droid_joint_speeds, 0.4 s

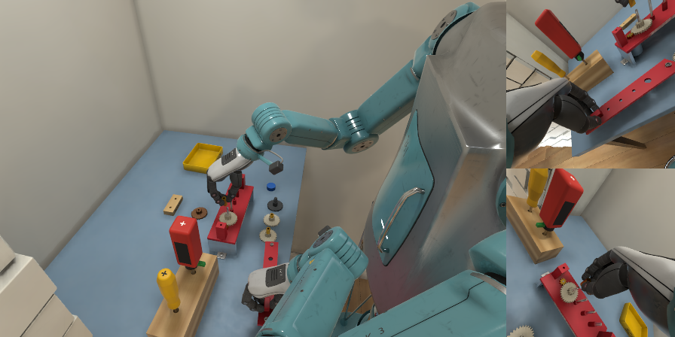R joints 29 15 -40 108 14 -82 23, 467 -61 135, 0 0 -100, 93 38 0, 0, tips 15 42 124, 24 58 125, 7 52 124. L joints 61 33 -114 128 9 -97 120, 312 129 63, 0 0 -100, -98 -22 0, 7, tips 16 -36 124, 24 -57 125, 6 -59 124. Torso joints 372. Base. Camera 254 418 657, 22 -74 -63, -96 -29 0

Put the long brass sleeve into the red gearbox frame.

[-0.02, 0.00, -0.01, 0.01, -0.02, 0.01, 0.01, 1.00, 0.000, 0.000, 0.000, 0.000, 0.000, 0.000, 0.000, 0.001, 0.003, 0.00, 0.00, 0.00, 0.00, 0.00, 0.00, 0.00, 1.00, 0.000, 0.000, 0.000, 0.000, 0.000, 0.000, 0.000, 0.000, 0.000, 0.000, 0.000, 0.000, 0.000]
